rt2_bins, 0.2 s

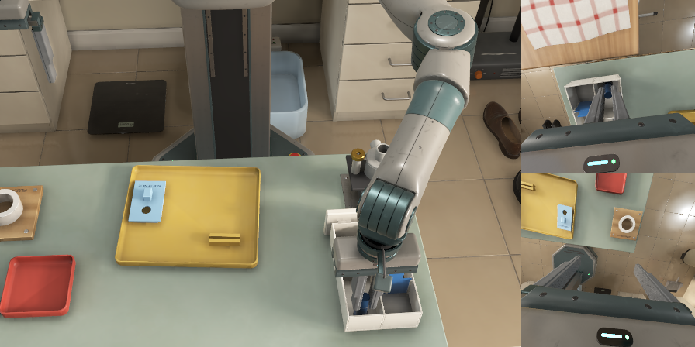R 421 -385 271, 0 0 -100, 0 -100 0, 128. L 792 229 61, 1 0 -100, 3 -100 0, 17. Camera 1346 25 1082, -64 3 -77, 4 100 0

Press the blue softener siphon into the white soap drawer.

0 128 128 128 128 128 128 0 128 128 127 128 128 128 255
